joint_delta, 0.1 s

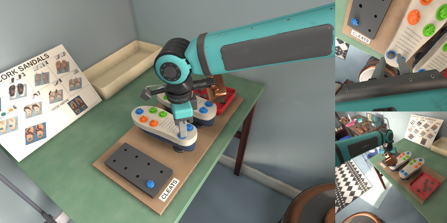R joints -30 4 102 0 74 153, 611 314 136, 0 0 -100, 84 -55 0, 32. Camera 280 603 610, 59 -44 -67, -67 -74 -10

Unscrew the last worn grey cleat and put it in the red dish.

R500501505500494499500
